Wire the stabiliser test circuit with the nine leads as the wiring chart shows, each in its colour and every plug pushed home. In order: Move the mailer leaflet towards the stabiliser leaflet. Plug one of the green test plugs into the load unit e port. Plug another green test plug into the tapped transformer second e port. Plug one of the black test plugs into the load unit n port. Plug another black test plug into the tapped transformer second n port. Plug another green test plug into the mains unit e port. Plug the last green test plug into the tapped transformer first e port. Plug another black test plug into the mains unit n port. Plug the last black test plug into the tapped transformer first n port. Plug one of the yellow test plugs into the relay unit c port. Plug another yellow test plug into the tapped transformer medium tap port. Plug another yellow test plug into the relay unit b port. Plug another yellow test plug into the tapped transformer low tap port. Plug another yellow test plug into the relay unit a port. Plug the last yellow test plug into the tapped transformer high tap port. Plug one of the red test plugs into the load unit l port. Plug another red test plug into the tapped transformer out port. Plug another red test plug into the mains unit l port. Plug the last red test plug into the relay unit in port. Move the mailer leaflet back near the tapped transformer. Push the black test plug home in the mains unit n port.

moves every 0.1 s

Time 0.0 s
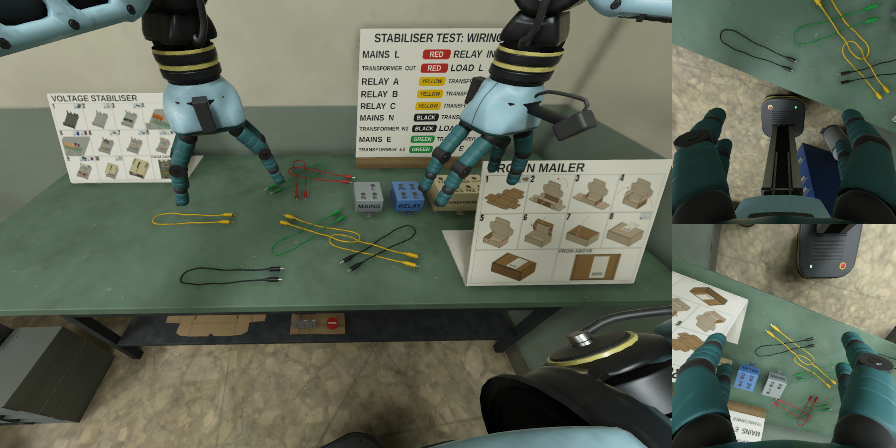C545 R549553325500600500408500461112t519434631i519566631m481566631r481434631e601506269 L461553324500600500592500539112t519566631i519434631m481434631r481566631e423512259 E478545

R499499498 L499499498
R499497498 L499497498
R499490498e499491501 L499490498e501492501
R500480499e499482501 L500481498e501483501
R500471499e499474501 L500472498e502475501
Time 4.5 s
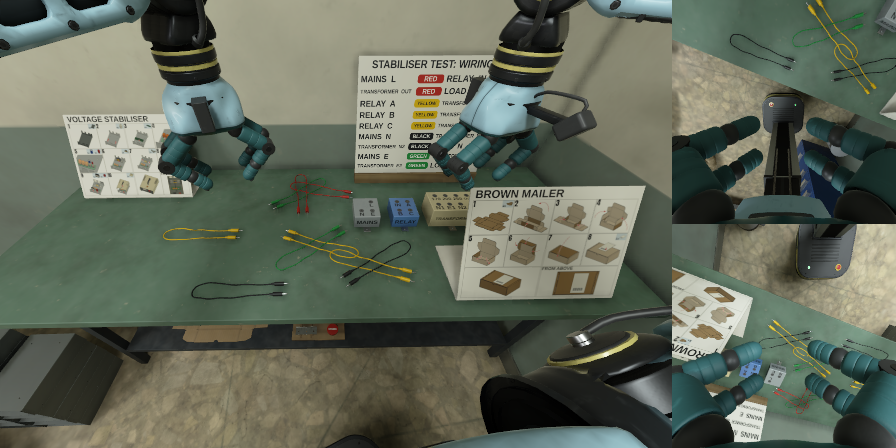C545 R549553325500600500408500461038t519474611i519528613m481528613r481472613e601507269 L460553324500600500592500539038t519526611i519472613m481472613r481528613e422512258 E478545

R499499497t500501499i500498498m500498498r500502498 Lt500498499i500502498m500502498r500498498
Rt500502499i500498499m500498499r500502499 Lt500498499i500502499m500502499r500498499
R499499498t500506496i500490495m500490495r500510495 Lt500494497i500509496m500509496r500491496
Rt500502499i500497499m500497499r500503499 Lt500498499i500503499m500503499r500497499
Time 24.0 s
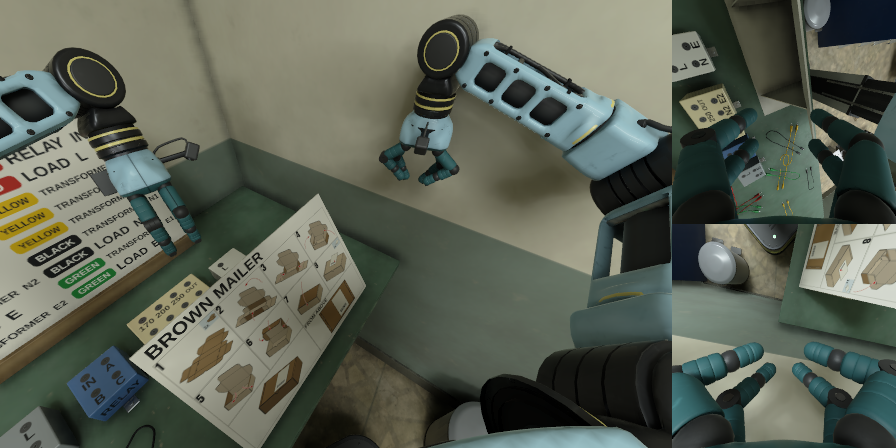C545 R538573352500600500406500534033t519476609i519524609m481517631r481483631e594543307 L439574317531590468565456438051t519533631i519466631m481464632r481535632e403533258 E478545

L560517527495475492500t500496499i500505499m500505499r500496499
L545524519497483494500t500491499i500513498m500513498r500487498
L526522510499490496500t500501500i500501500m500501500r500499500
Lt500503500i500498500r500501500
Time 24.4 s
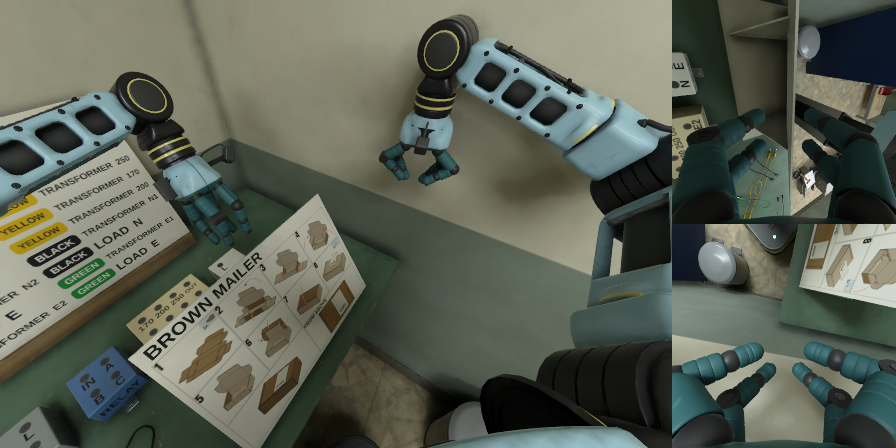C545 R537573352500600500406500534033t519476609i519524609m481517631r481483631e594543307 L453581323541586471572450453040t519529631i519473630m481472631r481529631e409538265 E478545

Li500494501
Lt500502500m500497500
hold
hold
hold
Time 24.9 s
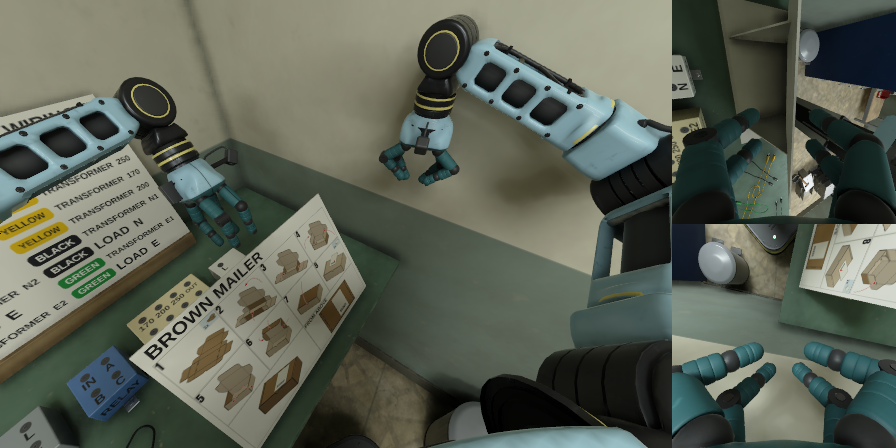C545 R538572352500600500406500534033t519476609i519524609m481517631r481483631e594543307 L453582324542586472573449453048t519533631i519468631m481468631r481532631e409539265 E478545

hold
L498500498
hold
hold
hold
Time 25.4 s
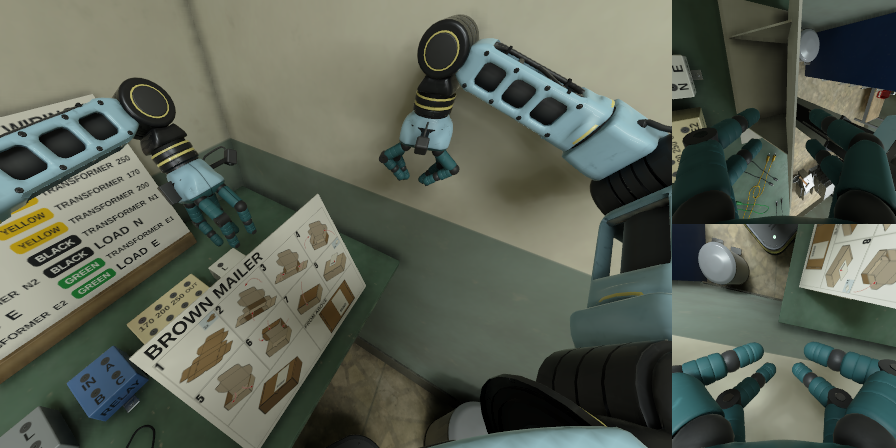C545 R538573352500600500406500534033t519476609i519524609m481517631r481483631e594543307 L453582324542586472573449453048t519533631i519468631m481468631r481532631e409539265 E478545

L507512493t500495500i500505500m500505500r500495500
L515525487
L522537482500500499500t500495500i500505500m500505500r500495500
L524541480t500495500i500505500m500505500r500495500e492515499
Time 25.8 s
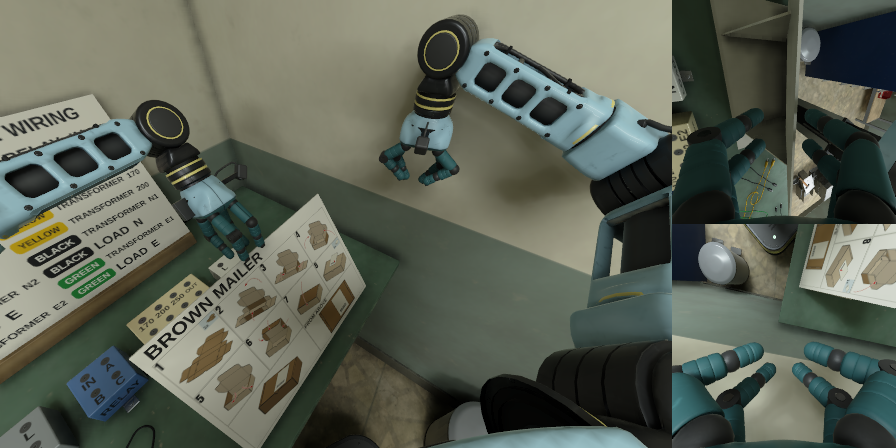C545 R538573352500600500406500534033t519476609i519524609m481517631r481483631e594543307 L458590321542586472572449453039t519528631i519472631m481472631r481528631e407541264 E478545

L522537482t500495500i500505500m500505500r500495500e494514499
L518530485t500495500i500505500m500505500r500495500e497510500
L511519490t500495500i500505500m500505500r500495500
Lt500495500i500505500m500505500r500495500
